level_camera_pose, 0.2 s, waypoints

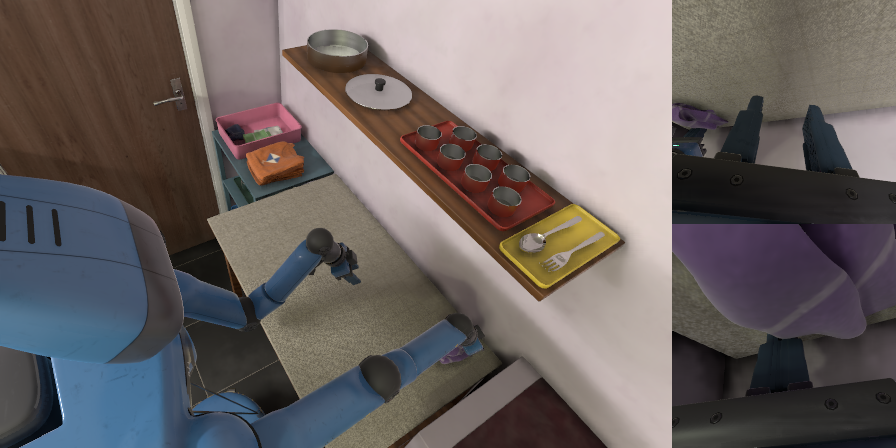R 517 1127 523, 52 84 17, -31 0 95, 2. L 131 1001 684, 52 85 13, -10 -9 99, 40. Base. Camera 1147, 5 75 66, 100 -7 0
R629782381552584517469500595002 L533750421552585513490491599040 B500500500

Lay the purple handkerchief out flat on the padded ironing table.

R627777381551584518468500595000 B500501500
